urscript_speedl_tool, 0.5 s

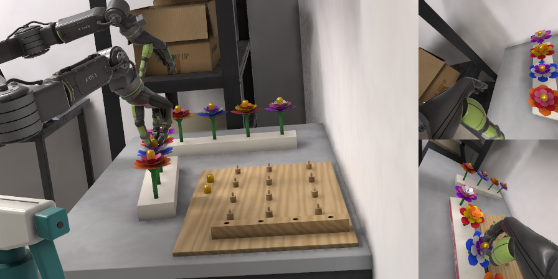R -165 336 1419, 1 100 0, 67 -1 74, 11, tips 15 32 125, 24 58 126, 6 59 126, -10 41 61, -22 40 55. L -185 247 1926, 0 100 0, -80 0 -60, 96, tips 15 12 123, 21 -106 124, 4 -106 125, -13 -107 122, -28 -104 102. Base. Camera 482, -2 24 97, 100 10 0

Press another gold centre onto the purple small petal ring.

speedl(in_tool([-0.002, 0.002, -0.037, 0.00, 0.00, 0.00]), a=5) # right
rq_move(175) # right
set_thumb([0.000, -0.018, 0.000]) # right
set_index([0.001, 0.025, 0.000]) # right
set_middle([0.000, 0.023, 0.000]) # right
set_ring([0.000, -0.002, 0.008]) # right
set_little([0.000, 0.000, 0.004]) # right
speedl(in_tool([0.000, 0.000, 0.000, 0.00, 0.00, 0.00]), a=5) # left
rq_move(0) # left
set_thumb([0.000, 0.000, 0.000]) # left
set_index([0.000, 0.000, 0.000]) # left
set_middle([0.000, 0.000, 0.000]) # left
set_ring([0.000, 0.000, 0.000]) # left
set_little([0.000, 0.000, 0.000]) # left
set_base([0.000, 0.000, 0.000])
